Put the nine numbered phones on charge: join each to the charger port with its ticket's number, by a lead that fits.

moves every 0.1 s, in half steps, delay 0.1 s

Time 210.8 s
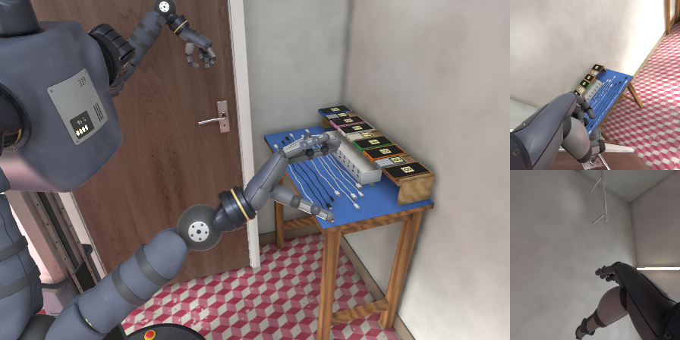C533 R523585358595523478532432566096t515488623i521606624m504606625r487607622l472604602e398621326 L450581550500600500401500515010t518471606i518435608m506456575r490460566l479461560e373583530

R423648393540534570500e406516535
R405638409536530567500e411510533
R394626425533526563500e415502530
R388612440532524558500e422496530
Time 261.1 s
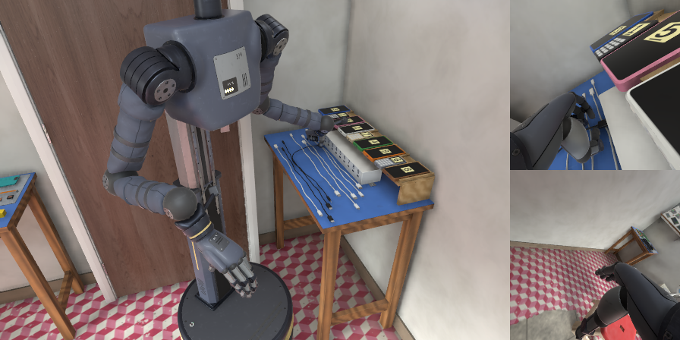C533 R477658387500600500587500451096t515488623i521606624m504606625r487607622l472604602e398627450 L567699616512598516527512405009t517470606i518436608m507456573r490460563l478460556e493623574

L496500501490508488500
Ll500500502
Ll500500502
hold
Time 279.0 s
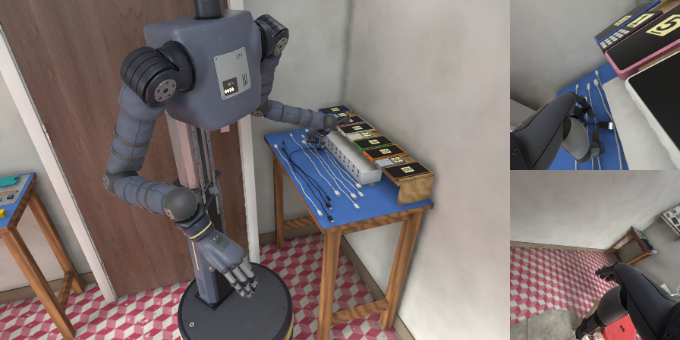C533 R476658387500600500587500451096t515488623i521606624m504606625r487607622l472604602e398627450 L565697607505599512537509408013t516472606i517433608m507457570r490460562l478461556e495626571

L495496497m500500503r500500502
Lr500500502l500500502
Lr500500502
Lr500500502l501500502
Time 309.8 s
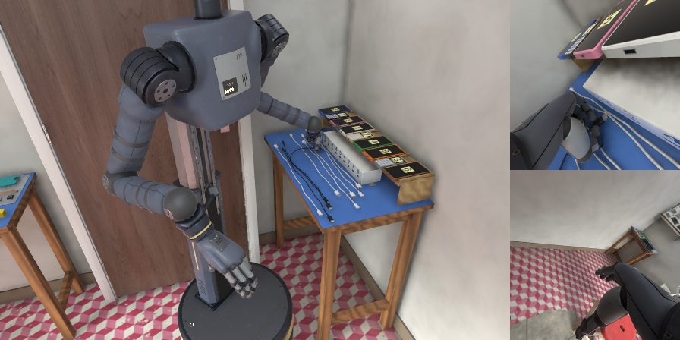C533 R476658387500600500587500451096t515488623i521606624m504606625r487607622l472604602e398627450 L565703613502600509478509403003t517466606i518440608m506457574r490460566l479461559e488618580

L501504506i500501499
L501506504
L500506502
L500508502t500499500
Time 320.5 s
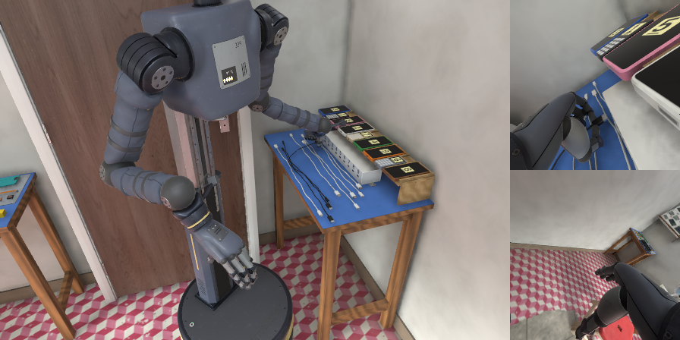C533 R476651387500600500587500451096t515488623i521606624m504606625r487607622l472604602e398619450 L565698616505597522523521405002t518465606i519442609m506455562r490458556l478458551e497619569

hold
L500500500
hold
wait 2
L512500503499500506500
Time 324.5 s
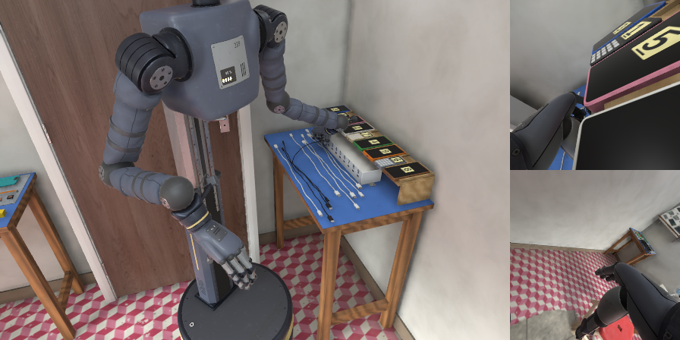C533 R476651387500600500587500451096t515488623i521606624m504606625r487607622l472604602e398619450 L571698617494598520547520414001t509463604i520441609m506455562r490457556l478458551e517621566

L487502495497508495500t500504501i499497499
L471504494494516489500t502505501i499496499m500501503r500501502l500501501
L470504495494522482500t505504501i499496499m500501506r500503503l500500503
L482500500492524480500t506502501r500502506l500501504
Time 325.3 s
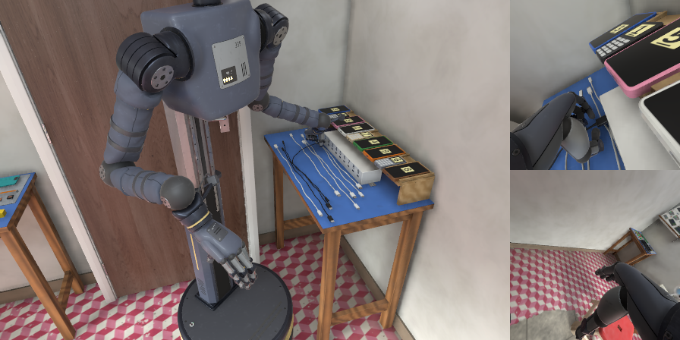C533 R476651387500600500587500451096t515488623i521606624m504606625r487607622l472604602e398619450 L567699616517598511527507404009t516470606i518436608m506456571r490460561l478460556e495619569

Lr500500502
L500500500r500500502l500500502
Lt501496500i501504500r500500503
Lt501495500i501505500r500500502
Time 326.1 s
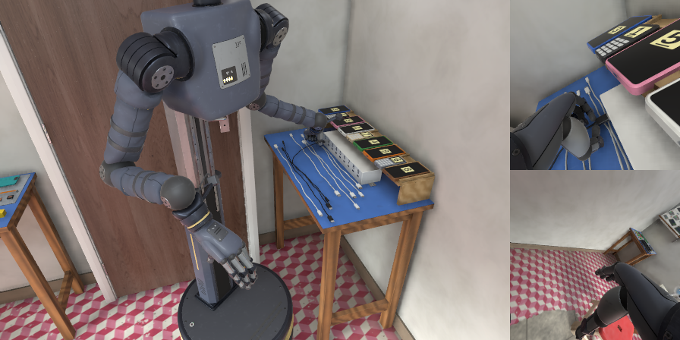C533 R476651387500600500587500451096t515488623i521606624m504606625r487607622l472604602e398619450 L567699616519598510524505403001t518465607i518443608m507457574r490460566l478461560e493618570

Lt501498498i501505497l501500499
Lt501489493i502511492m500500497r500500497l501499498
Lt503481488i504518487l501500497
Lt503481488i504517488m500500497r500500497l501500497
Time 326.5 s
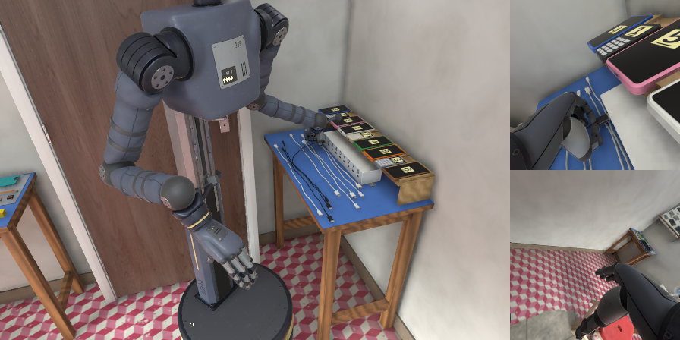C533 R476651387500600500587500451096t515488623i521606624m504606625r487607622l472604602e398619450 L567699616519598510524505403000t518461604i520449605m507457572r490460564l479461558e493618570

Lt503481488i504517489m500500497r500500497l501500497
Lt504478484i505520485m500500497r500500497
L504500501t501494497i501505498m500500503r500500503l500500503
Lt503482489i504516489m500500502r500499502l500500501
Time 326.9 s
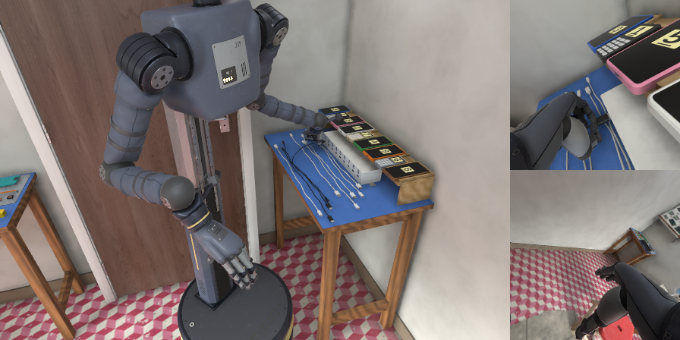C533 R476651387500600500587500451096t515488623i521606624m504606625r487607622l472604602e398619450 L567699616519598510524505403000t518459604i520450606m507457569r490460562l479461556e493618570

L506500501t505473479i506524479m500499499r500499499l500499499
L510500500500498500500t505472477i506524477m500500497
L512500501500494500500i507525477m500500497r500500497l500500498
L514500501500492500500t506472477i507525476m500500497r500500497l500500498
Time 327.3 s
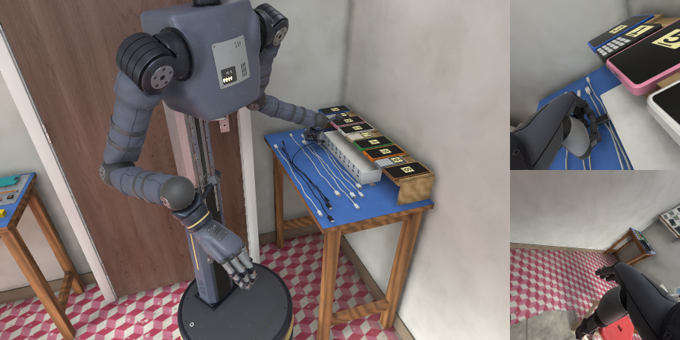C533 R476651387500600500587500451096t515488623i521606624m504606625r487607622l472604602e398619450 L567699616519598510526505404000t517458605i520450607m507457568r490459561l479460555e494618569

L518498502500492500500i507526476m500500497l500499498
L520498500500492500500t506473476i507526475m500500497r500499497l500499498
L522498501500494500500m500500497l500499498
L526498502500494498500m500499498
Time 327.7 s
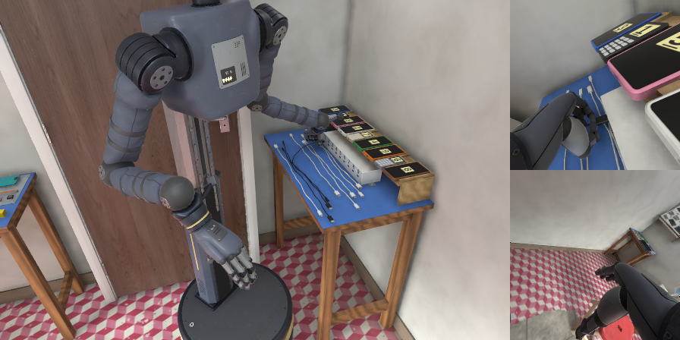C533 R476651387500600500587500451096t515488623i521606624m504606625r487607622l472604602e398619450 L567699616518598511532505405000t516456605i519449607m507456565r490459558l478459553e496619569

L528498502500494498500r499499499l500499499
L531498501498494498500m500499499
L528498502500494500500r499499499
L530498503500494500500r500499499
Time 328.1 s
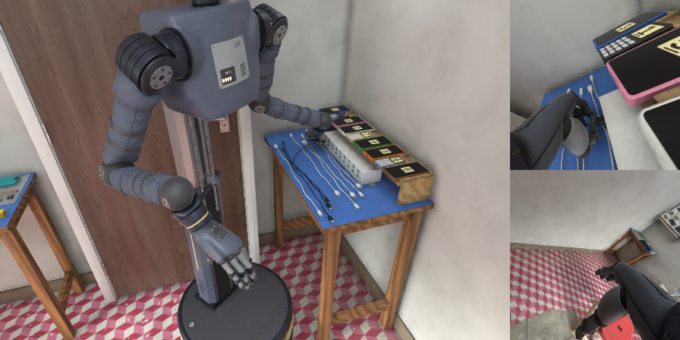C533 R476651387500600500587500451096t515488623i521606624m504606625r487607622l472604602e398619450 L568699616517598512537505407000t516456605i519449607m507455563r490458556l478458551e499620567

L532498503500496500500
L534498503500498498500
hold
hold
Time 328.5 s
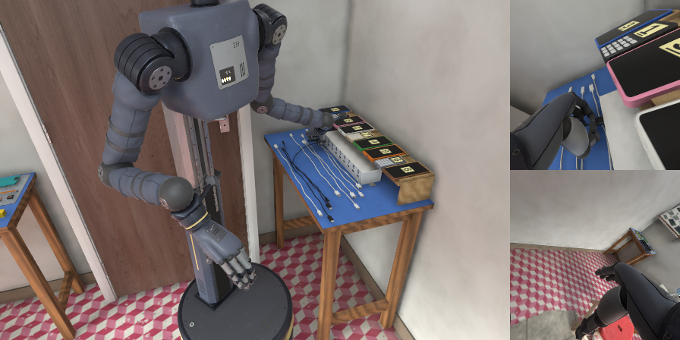C533 R476651387500600500587500451096t515488623i521606624m504606625r487607622l472604602e398619450 L569699616517598513541506409000t516456605i519449607m507455563r490457556l478458551e501621567

hold
L516496503t506477480i506524479m500500501r500500501
L500496498t504489492i503512490m499499503r500501502l500501501
L496498499500504500500t502505500i499495499m499501508r500502505l501501504
L497498497500506502500t501513502i498488501m500501509r500502508l501502505
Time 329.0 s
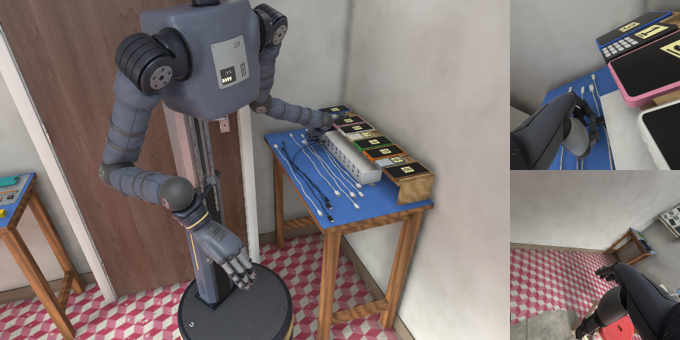C533 R476651387500600500587500451096t515488623i521606624m504606625r487607622l472604602e398619450 L568699616518597513539505408000t516457605i519449607m506455565r490458557l478459552e498621566

L491494496500508502500t502514502i498487501m500501507r500501507
L484488497500510500500t502513502i499489501m500501504e474490515
R500500500 L484480498498504500500t501504501i500496501m500500502r500500502l500500502e474484523
L490472500498494502500t500499500i500501500e486488517
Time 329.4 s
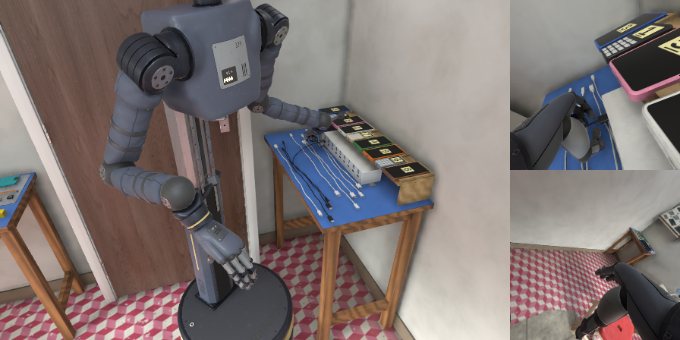C533 R476651387500600500587500451096t515488623i521606624m504606625r487607622l472604602e398619450 L566697615518598512534505406011t518472606i518435607m506457573r490460565l479460557e494619569

L496474501497478503500l500500502e508500502
L496484499495468503500i500502500
L499488496495462503500
R498500498 L499488496495462505500
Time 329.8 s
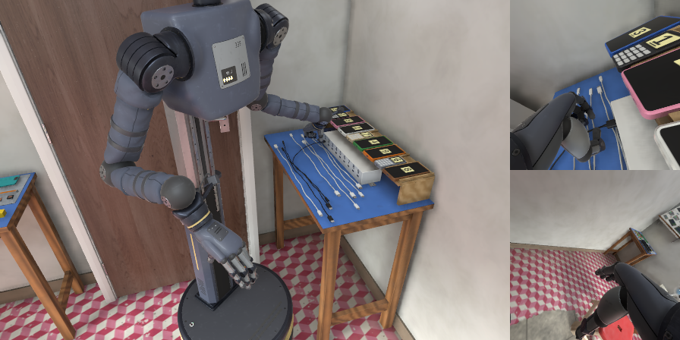C533 R477651387500600500587500451096t515488623i521606624m504606625r487607622l472604602e398619450 L565693615515598512546504411008t518470606i518436608m506456574r490460566l478460559e496619569

R498500500 L498488500495462505500l500501501
L498488502495462505500
L497490503495460505500
L495492505495460503500
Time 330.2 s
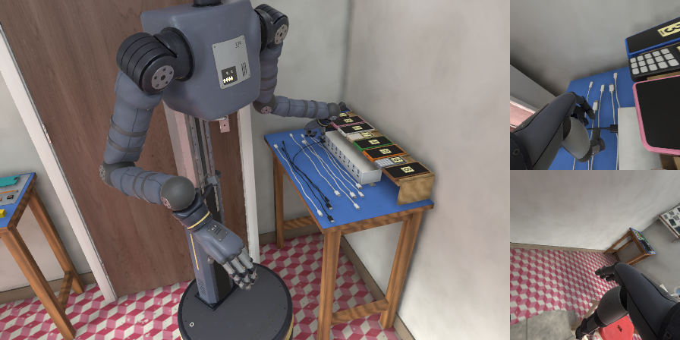C533 R476651387500600500587500451096t515488623i521606624m504606625r487607622l472604602e398619450 L564691615509599512569502428008t518469606i518437608m506456574r490460566l478461560e504621566

L493492505495462503500l501500500
L491494504495462505500
L492494507495462505500
L492496507495462503500
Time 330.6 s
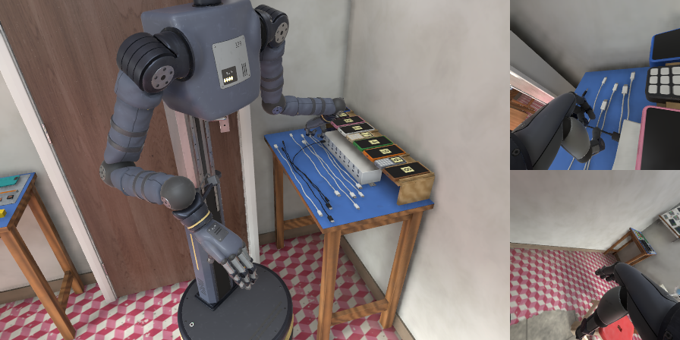C533 R476651387500600500587500451096t515488623i521606624m504606625r487607622l472604602e398619450 L562689616503599510587502451008t518469606i518437608m506456574r490460566l479461560e513622565

L492496507495462503500
L490496506495462505500
L492496508495462505500e539484517
L492498508495462503500
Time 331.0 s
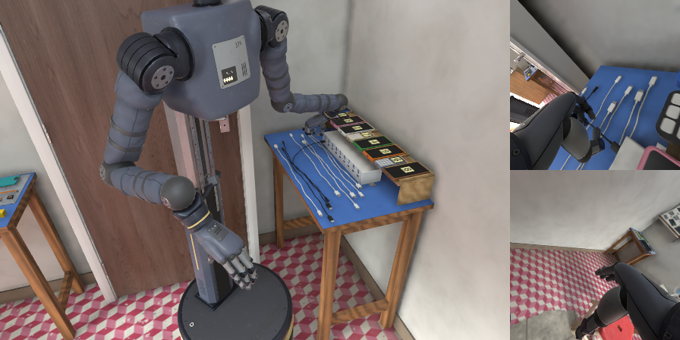C533 R476651387500600500587500451096t515488623i521606624m504606625r487607622l472604602e398619450 L560688617498600506598503480008t518469606i518437608m506456574r490460566l479461560e524619567

L492496508493462503500
L490496508493462505500
L486496509495468503500
L483496513498476502500
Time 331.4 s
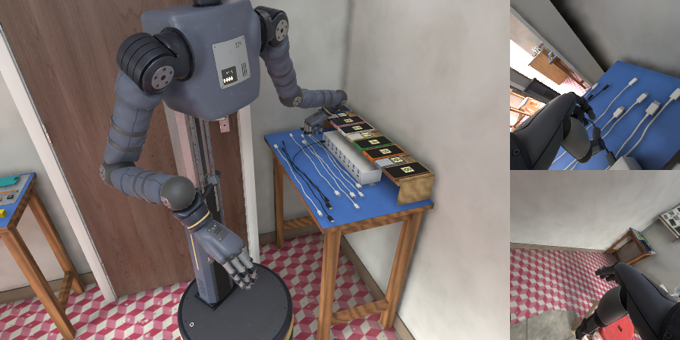C533 R476651387500600500587500451096t515488623i521606624m504606625r487607622l472604602e398619450 L559688619495600501600505505008t518469606i518437608m506456574r490460566l479461560e530616570

L478496516500488502500
L478494518500496502500
hold
L495498503
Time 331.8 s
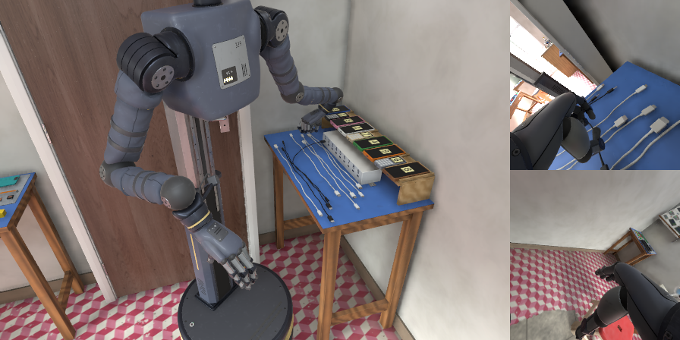C533 R476651387500600500587500451096t515488623i521606624m504606625r487607622l472604602e398619449 L554687621493600499599507516008t518469606i518437608m506456574r490460566l479461560e530614573

L500500500
hold
L500502500
R500510500e500510500 L500510500e500510502
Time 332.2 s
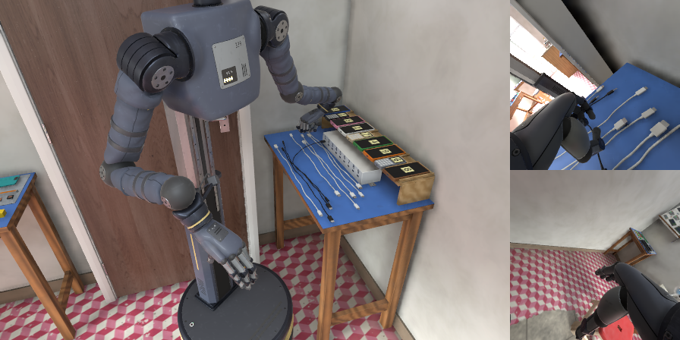C533 R476651387500600500587500451096t515488623i521606624m504606625r487607622l472604602e398619449 L554687622493600499599507516008t518469606i518437608m506456574r490460566l479461560e530614573

R500526500e500526500 L500526500e498526502
R500540500e500540500 L500540500e500540500
R500544500e500544500 L500542500e500544500
R500536500e500538500 L500536500e498540500
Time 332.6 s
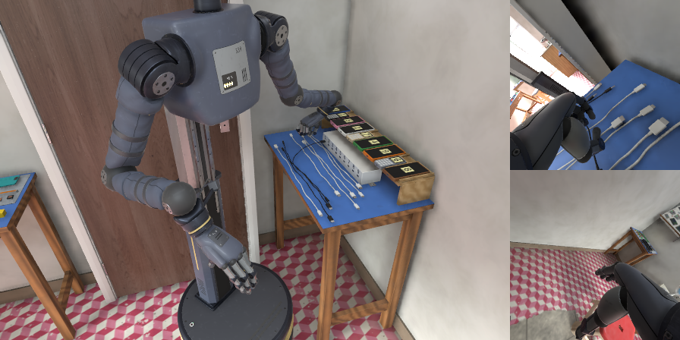C533 R476657387500600500587500451096t515488623i521606624m504606625r487607622l472604602e398627450 L554693622493600499599507516008t518469606i518437608m506456574r490460566l479461560e530621573

R500520500e500522500 L500520500e498524500
hold
hold
hold
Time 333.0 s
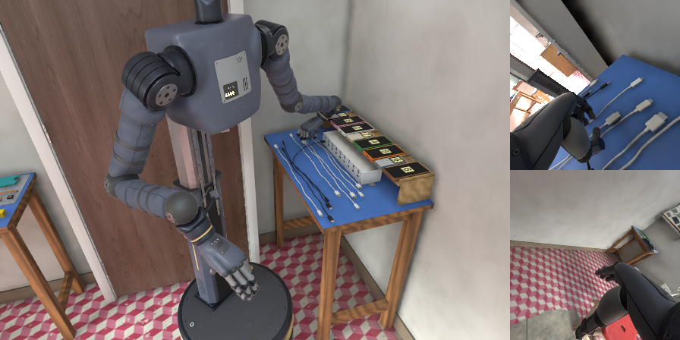C533 R477661387500600500587500451096t515488623i521606624m504606625r487607622l472604602e398630449 L554697622493600499599507516008t518469606i518437608m506456574r490460566l479461560e530624573

hold
R500500500
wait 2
L495510511
L491520523
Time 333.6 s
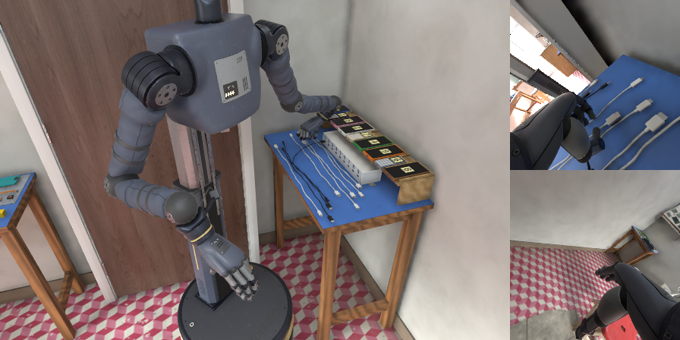C533 R476661387500600500587500451096t515488623i521606624m504606625r487607622l472604602e398629449 L554697622493600499599507516008t518469606i518437608m506456574r490460566l479461560e531623574

L490524525
L492522519
L496518509
L497514503
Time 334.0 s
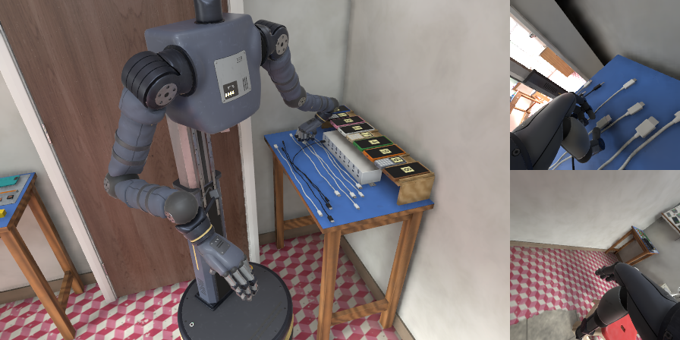C533 R477661387500600500587500451096t515488623i521606624m504606625r487607622l472604602e398629449 L552702627493600498598507516008t518469606i518437608m506456574r490460566l479461560e535619577

L492510498
L488504497
L484500497
L482502496
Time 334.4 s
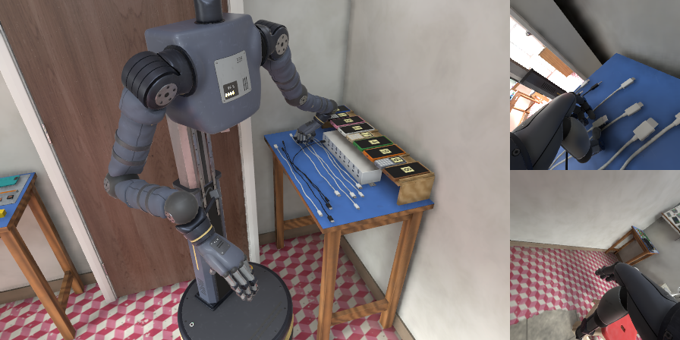C533 R477661387500600500587500451096t515488623i521606624m504606625r487607622l472604602e398629449 L551703626493600499599507516008t518469606i518437608m506456574r490460566l479461560e534620577

L490506498
L498510498t499500500
hold
hold
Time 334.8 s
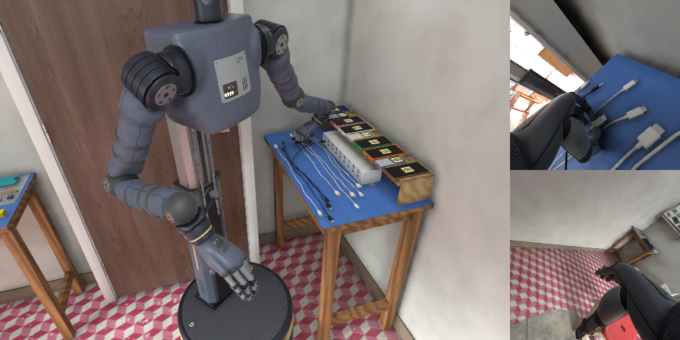C533 R476661387500600500587500451096t515488623i521606624m504606625r487607622l472604602e398629449 L549704626494600499599507516007t518469605i518437608m506456574r490460566l479461560e532621576

Lt499501502
hold
Lt500502503
Lt500504503i500498500
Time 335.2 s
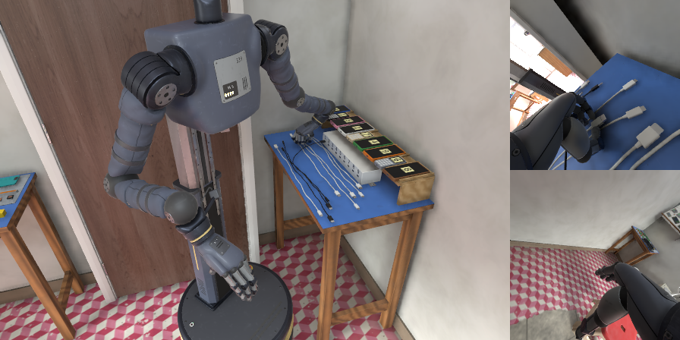C533 R476661387500600500587500451096t515488623i521606624m504606625r487607622l472604602e398629449 L549704626494600499599506516007t518468605i518437608m506456574r490460566l479461560e532621576

Lt500505503
L498504498t499506503
hold
L500500498t499505503
L502494498t500505503
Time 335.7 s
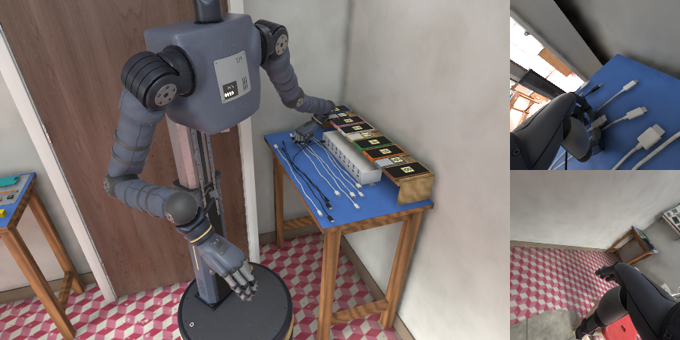C533 R476661387500600500587500451096t515488623i521606624m504606625r487607622l472604602e398629449 L549704626494600499599507516010t517470606i518435608m506456574r490460566l479461560e531621576

L503484495
L505472487
L506468481t500499499
L507476479t500497498
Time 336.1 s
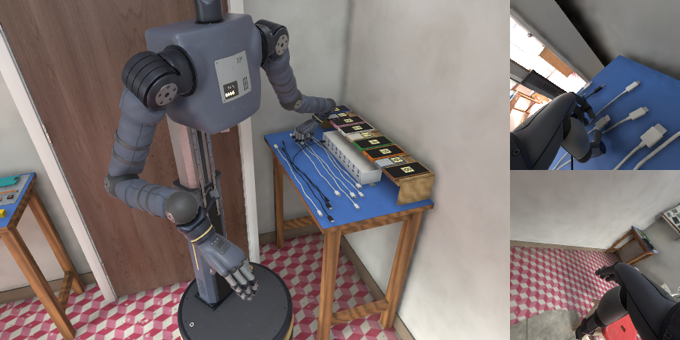C533 R477661387500600500587500451096t515488623i521606624m504606625r487607622l472604602e398629449 L549700625493600499599507516014t517474609i518435608m506456574r490460566l479461560e528624575

L506486483
L505494489
hold
hold
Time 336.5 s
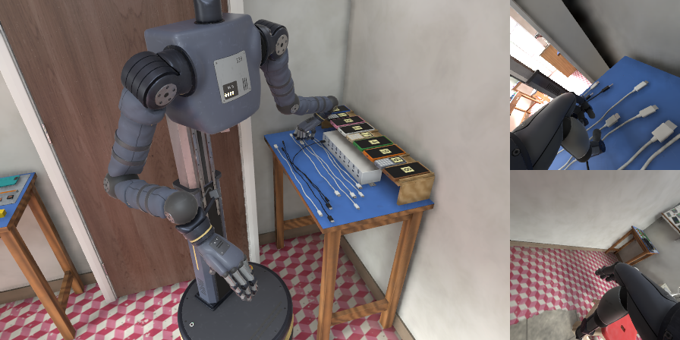C533 R476661387500600500587500451096t515488623i521606624m504606625r487607622l472604602e398629449 L550697621493600499599507516012t517472607i518435608m506456574r490460566l479461560e526626572

L500500500
hold
hold
L497506514488492497500
L497512524477486493500
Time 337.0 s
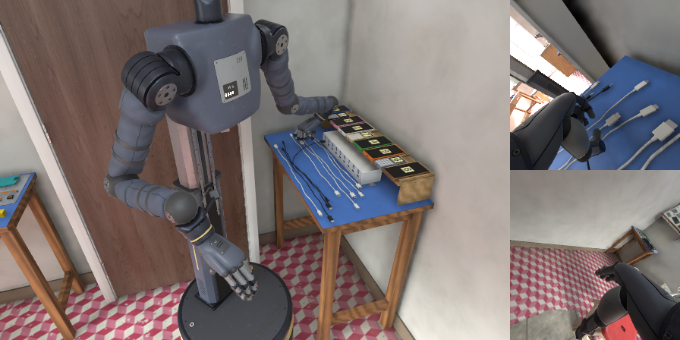C533 R476661387500600500587500451096t515488623i521606624m504606625r487607622l472604602e398629449 L550697621493600498598507516011t517472607i518435608m506456574r490460566l479461560e528624573

L497512524477486493500
L498514516483490494500
L499514512487492495500
L497508505490494498500
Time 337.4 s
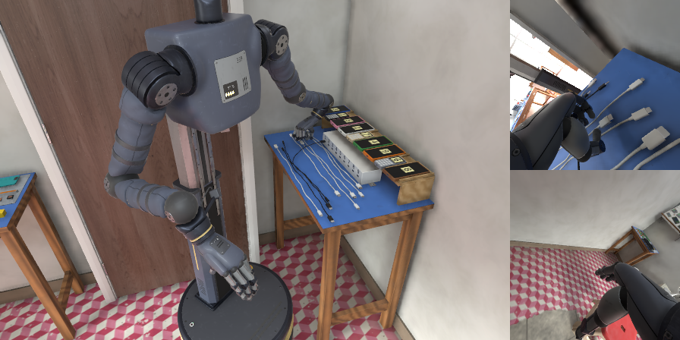C533 R477661387500600500587500451096t515488623i521606624m504606625r487607622l472604602e398629449 L550700625499598482597505524011t517472607i518435608m506456574r490460566l479461560e538613583

L496500499494496499500
hold
L498500500
hold
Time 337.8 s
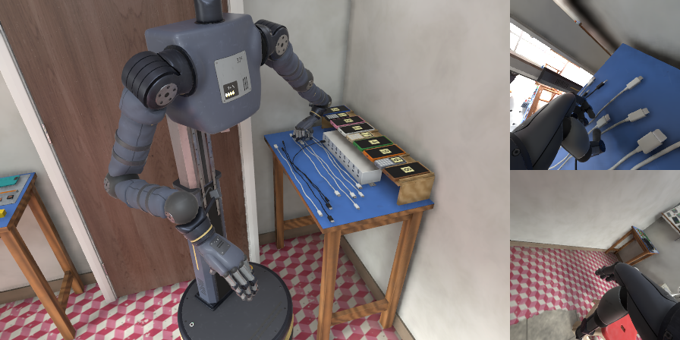C533 R477661387500600500587500451096t515488623i521606624m504606625r487607622l472604602e398629449 L550700625501598479596505526011t517472607i518435608m506456574r490460566l479461560e541608586

hold
hold
L500498500
hold
L498496500
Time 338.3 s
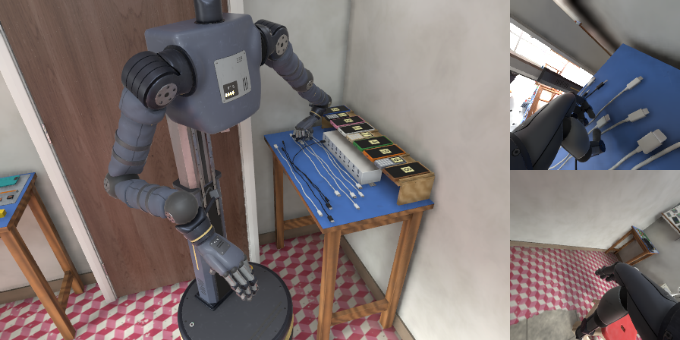C533 R477661387500600500587500451096t515488623i521606624m504606625r487607622l472604602e398629449 L550700625501598479596505526011t517472607i518435608m506456574r490460566l479461560e541608586

L500490500
L500482498
L504472491
L506470481
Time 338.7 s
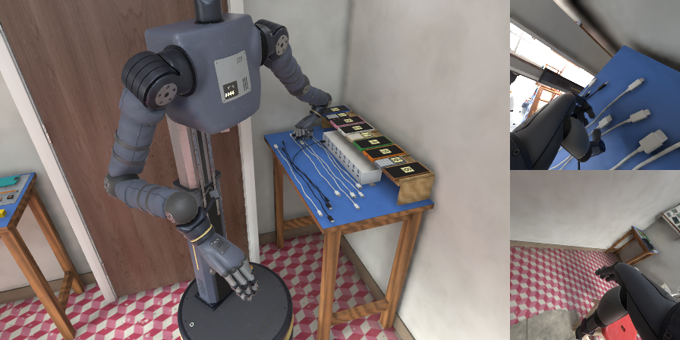C533 R477661387500600500587500451096t515488623i521606624m504606625r487607622l472604602e398629449 L550697625500598479596505526011t517472607i518435608m506456574r490460566l479461560e534615582

L509476479
L510484482
L507492487
L504496493
